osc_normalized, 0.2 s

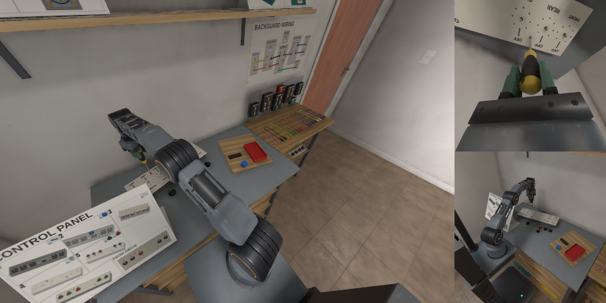R 660 195 238, 7 4 -100, -69 72 -2, 32. Base. Camera 7 122 751, 59 -39 -71, -54 -84 0

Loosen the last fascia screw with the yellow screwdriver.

[0.005, -0.001, -0.006, -0.030, -0.022, 0.700, 0.51, 0.000, 0.000, 0.000]
